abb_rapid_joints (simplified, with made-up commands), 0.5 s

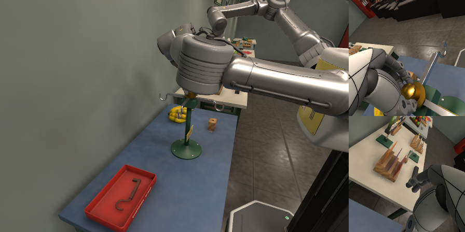R joints 126 76 -122 97 -88 102 -55, 549 -417 413, 0 0 -100, -8 -100 0, 104, tips 9 -10 133, 26 113 134, 7 112 136, -11 44 71. L joints 92 40 -69 90 129 -74 -58, 583 -25 335, 1 -1 -100, 58 82 0, 24, tips 15 -30 134, 26 -72 136, 6 -70 135, -11 -47 60. Torso joints 710. Base. Camera 387 704 616, 30 -82 -48, -93 -36 3
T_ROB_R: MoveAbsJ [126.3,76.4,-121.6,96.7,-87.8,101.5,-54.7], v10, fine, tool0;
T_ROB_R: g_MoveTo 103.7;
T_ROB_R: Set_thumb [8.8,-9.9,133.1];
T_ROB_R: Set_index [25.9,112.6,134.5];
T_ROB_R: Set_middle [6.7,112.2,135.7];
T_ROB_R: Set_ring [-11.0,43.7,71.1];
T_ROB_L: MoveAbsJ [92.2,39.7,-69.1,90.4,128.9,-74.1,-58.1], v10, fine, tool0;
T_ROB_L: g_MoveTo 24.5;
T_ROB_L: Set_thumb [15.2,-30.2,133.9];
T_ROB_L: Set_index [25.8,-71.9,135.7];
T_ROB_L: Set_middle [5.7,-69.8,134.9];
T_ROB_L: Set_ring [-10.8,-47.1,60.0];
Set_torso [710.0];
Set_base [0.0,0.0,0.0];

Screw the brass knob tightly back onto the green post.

T_ROB_R: MoveAbsJ [126.6,76.2,-121.5,96.9,-87.7,101.8,-54.4], v10, fine, tool0;
T_ROB_R: g_MoveTo 103.6;
T_ROB_R: Set_thumb [9.1,-10.1,133.4];
T_ROB_R: Set_middle [6.7,112.4,135.7];
T_ROB_R: Set_ring [-11.0,43.2,70.5];
T_ROB_L: MoveAbsJ [94.4,27.8,-67.4,74.3,132.4,-101.6,-92.1], v150, fine, tool0;
T_ROB_L: g_MoveTo 8.8;
T_ROB_L: Set_thumb [16.0,-52.1,127.1];
T_ROB_L: Set_index [24.0,-58.8,132.0];
T_ROB_L: Set_middle [6.3,-62.5,131.8];
T_ROB_L: Set_ring [-10.7,-46.4,60.4];
Set_base [-0.1,0.2,0.0];
